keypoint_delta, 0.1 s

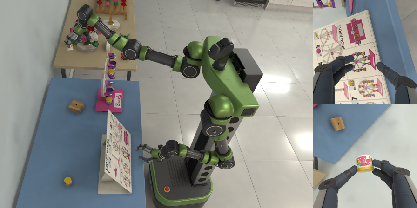R -410 1018 1394, -54 75 -38, -31 -60 -74, 31, tips 0 -24 145, 12 24 146, -12 24 146. L 78 1417 897, -88 37 29, 29 91 -28, 52, tips 0 35 145, 12 -34 146, -12 -34 147. Base. Camera 1495, 9 73 68, 99 -13 0

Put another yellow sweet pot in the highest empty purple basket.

R499501500496490490506508512t500511497i500490497m500489497 L500500500t500500501i500500500m500499500 B506556486
